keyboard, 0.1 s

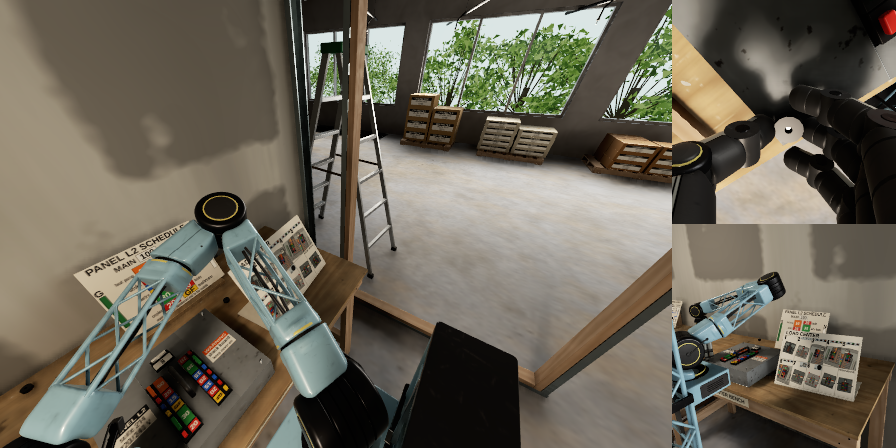R -404 721 59, 0 100 1, 95 0 31, 20, tips 0 -19 175, 30 13 175, 0 24 179, -30 11 175. Base. Camera 835, 0 56 83, 100 0 0

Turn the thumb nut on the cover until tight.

> e9 x15
